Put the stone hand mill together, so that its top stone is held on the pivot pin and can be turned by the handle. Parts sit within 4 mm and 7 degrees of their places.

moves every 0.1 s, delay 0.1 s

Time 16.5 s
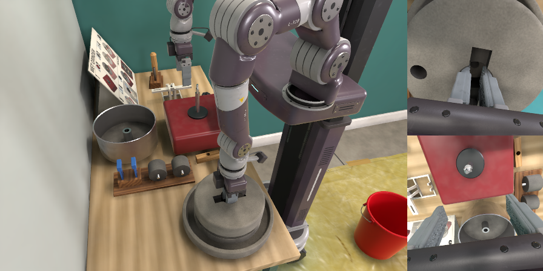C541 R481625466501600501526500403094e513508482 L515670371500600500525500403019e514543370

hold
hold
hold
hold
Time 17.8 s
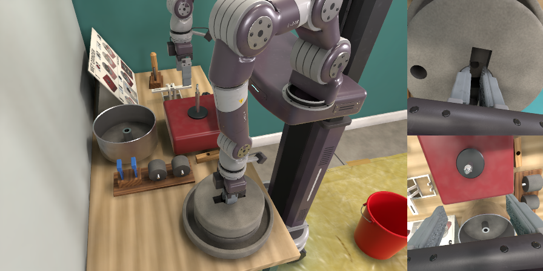C541 R481625467501600501526500403094e513508482 L515671371500600500525500403019e513544370

L500500501
L501500501
R501502501 L501503501
L501504501
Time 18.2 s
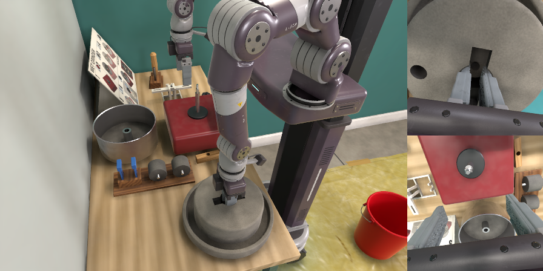C541 R482625467501600500526500403094e513508482 L515672371500600500525500403019e513546369

hold
hold
hold
hold
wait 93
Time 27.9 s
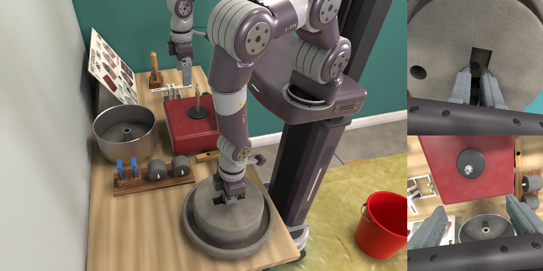C541 R482625467501600500526500403094e513508482 L515673371500600500525500403019e513546369

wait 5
L501503501500500500491
L501503501500500500491
L501503501500500500492
L501503501500500500497
hold
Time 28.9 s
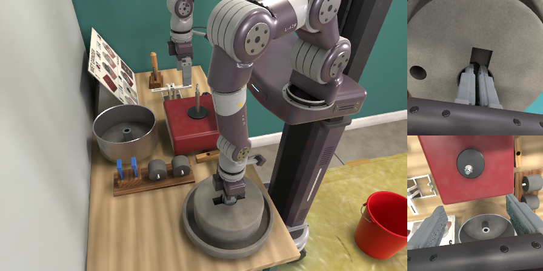C541 R482625467501600500526500403094e513508482 L515673371500600500525500403002e512547369

hold
R499502504500500500460 L501498500
R496504512500500500460 L501490500
R491505522500500500460 L501478500
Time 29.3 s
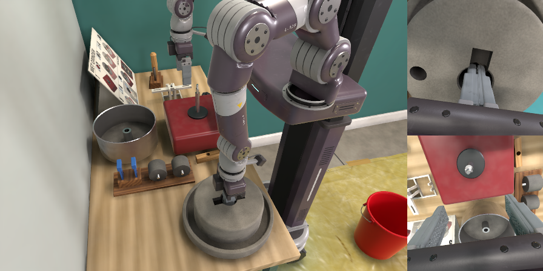C541 R481625468501600500526500403061e513508483 L515672371500600500525500403002e513545370

R485507534500500500474 L501466500
R481508543 L506461495
R480509548501500501500e492503511 L518466485e527465492
R479509550e485508522 L529475475
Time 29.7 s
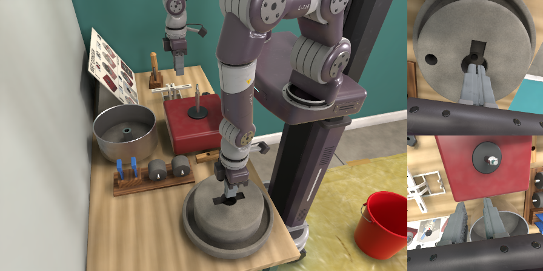C541 R474628483502600499526499403028e507510490 L517657369499600499525500403002e522529371

R479508550e491504513 L536484469e532482471
R478509550 L538489467e535487472
R478509550 L539491467e541491482
R478509551e481511526 L538491467e544492493
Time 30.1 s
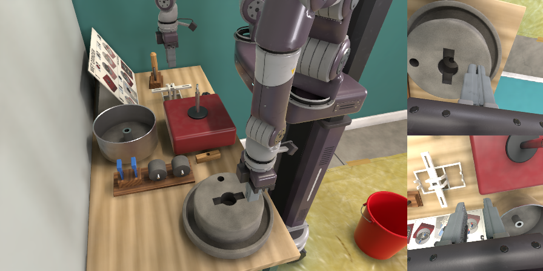C541 R465631503502600499526499403028e501515501 L532649356499600500525500403002e538523360

R479509551e481510527 L538490467e542493496
R478509551e483513527 L538490466
R478509551e486516527 L537493466
R479509550e487516526 L532499471
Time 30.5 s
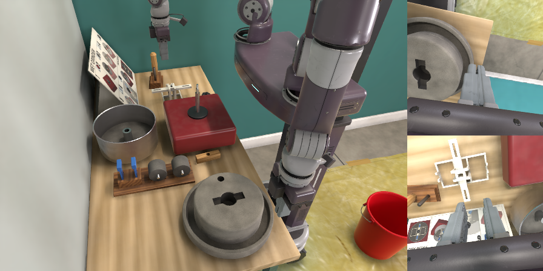C541 R456634524501600499526498403028e494521513 L548645342499600500525500403002e554520357

R478509550e486518527 L522508482500500499500
R478509550 L512513491
R478510550501500501500 L504510497
R479514548
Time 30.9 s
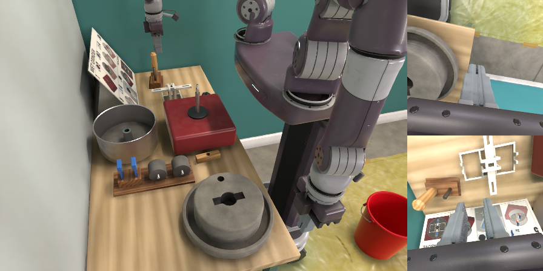C541 R448637542501600499526499403028e489527522 L555647335499600500525501403002e558523353

R482522541
R487527531
R493526517 L501502500
R497520507
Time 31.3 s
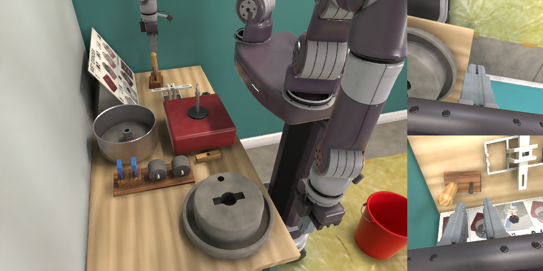C541 R441645559501600499526498403028e484540532 L555647335500600500525500403002e558523353

R499512502
R500505500501500501500
hold
hold
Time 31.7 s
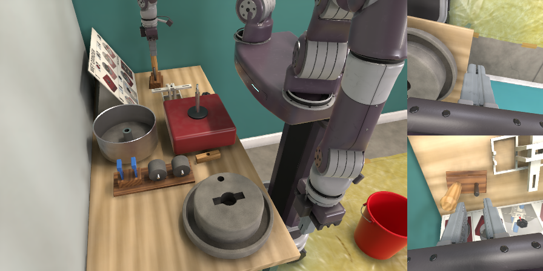C541 R440650560500600500526499403028e482544534 L555647335500600500525500403002e558523353

hold
hold
R500503500
hold
hold
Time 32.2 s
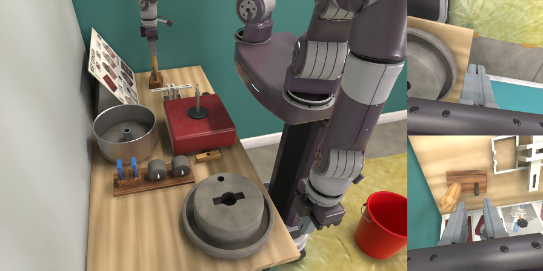C541 R440650560500600500526500403028e482544534 L555647335500600500525500403002e558523353

hold
R499509499
R498517497
R499525498
R500530499
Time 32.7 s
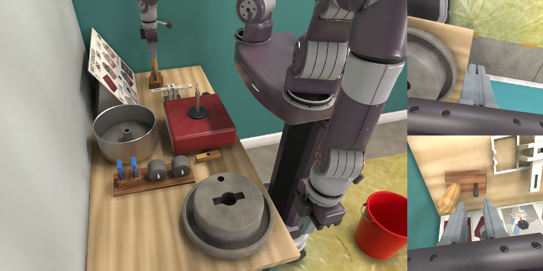C541 R439654560500600500526500403028e481549534 L555647335500600500525500403002e558523353

R500532500
R500530501
R500526501
R500520500
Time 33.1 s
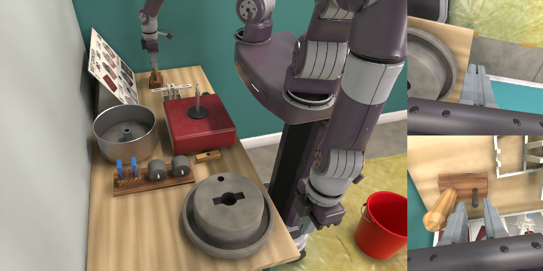C541 R439665560500600500526500403028e479556535 L555647335500600500525500403002e558523353

R500511500
R501504500
R501502500
R501502500500500500472
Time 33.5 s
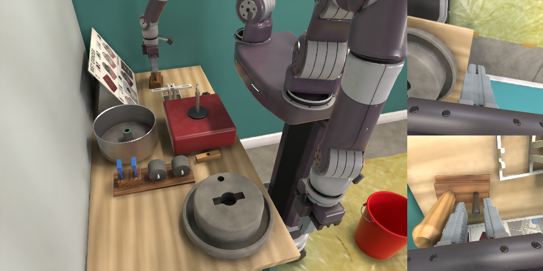C541 R439670560500600500526500403028e478560536 L555647335500600500525500403002e558523353

hold
hold
hold
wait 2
R500491500
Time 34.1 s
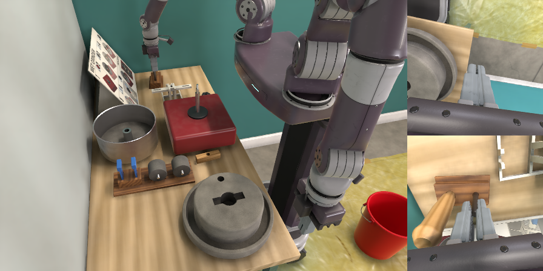C541 R439670560500600500526500403011e478560536 L555647335500600500525500403002e558523353

R500479499
R501464497
R504457492
R510462478
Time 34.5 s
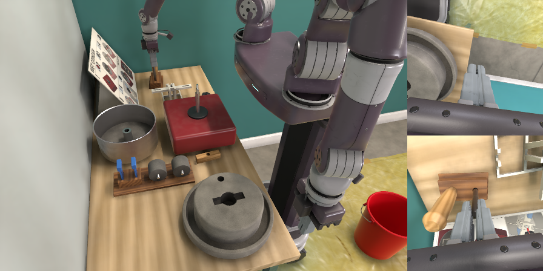C541 R439661559500600500526500403011e480553534 L555647335500600500525500403002e558523353

R516473462
R519483452
R521488448
R522492447
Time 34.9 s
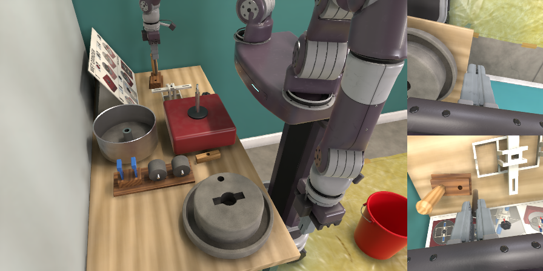C541 R445648546499600501526501403011e484536525 L555647335500600500525500403002e558523353

R522494447
R522495447
R522495447
R522496446
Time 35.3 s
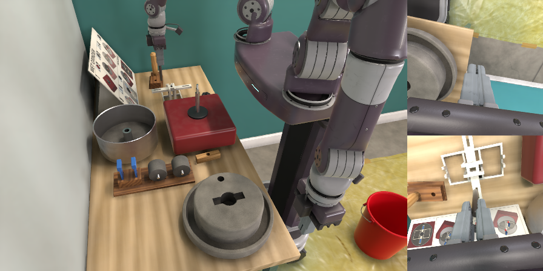C541 R454644524500600501526501403011e488527513 L555647335500600500525500403002e558523353

R522496446
R521497447
R522499447
R522500446
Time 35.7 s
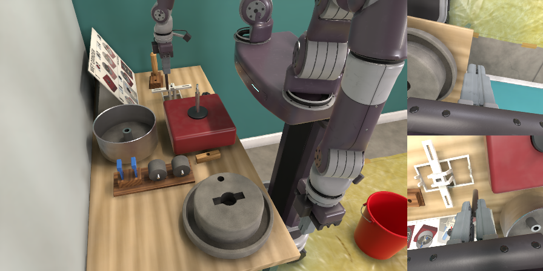C541 R464642499500600501526501403011e494520496 L555647335500600500525500403002e558523353

R522501446
R522501446
R522502446
R522502446
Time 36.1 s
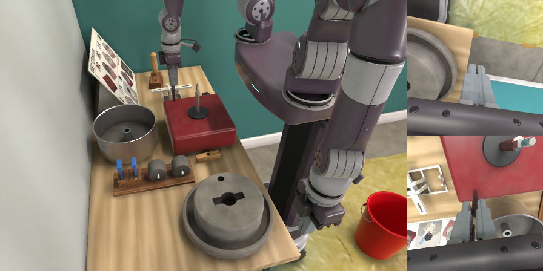C541 R472641479500600502526502403011e497519485 L555647335500600500525500403002e558523353

R523502446498500499500
R523501446
R522501446
R522501446
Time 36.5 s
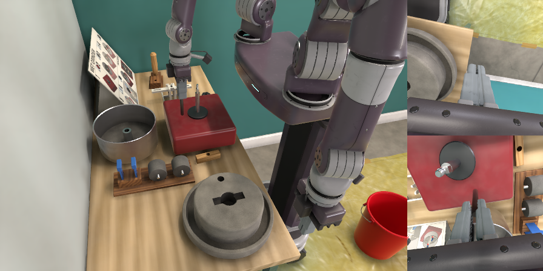C541 R481641457500600502526502403011e503519471 L555647335500600500525500403002e558523353

R522502447
R523502447
R522501446498500499500
R522500446
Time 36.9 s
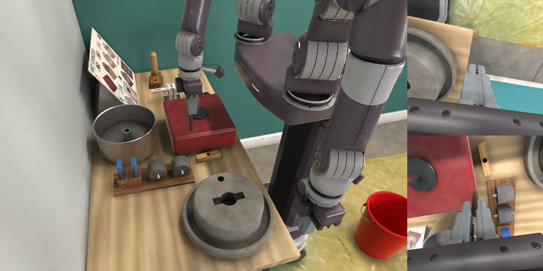C541 R490641435499600502526502403011e510521458 L555647335500600500525500403002e558523353

R523501447
R522501447
R522501447
R522501447
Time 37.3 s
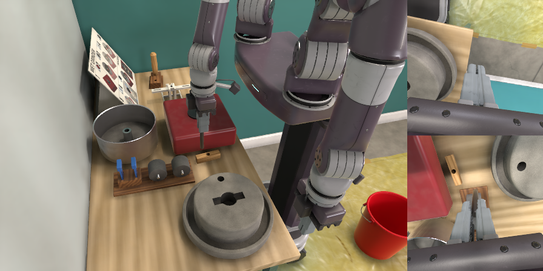C541 R499641413500600501525501403011e516525447 L555647335500600500525500403002e558523353

R522501447
R522501447
R522501447
R521503449
